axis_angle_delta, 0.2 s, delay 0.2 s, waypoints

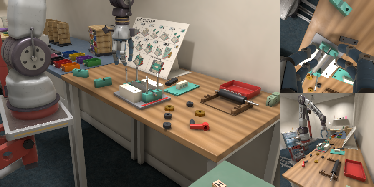R 683 75 972, 0 1 -100, 74 67 1, 46, tips 19 -31 147, 18 31 147, -18 31 146, -18 -31 146. Base. Camera 182 -938 1279, 46 80 -38, 87 -50 0

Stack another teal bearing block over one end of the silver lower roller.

position: -3.1 7.7 -2.2; rotation: -0.01 0.00 1.00 29.5; gripper: 4.6; thumb: 0.0 0.0 0.0; index: 0.0 0.0 0.0; middle: 0.0 0.0 0.0; ring: 0.0 0.0 0.0
base: 0.0 0.0 0.0
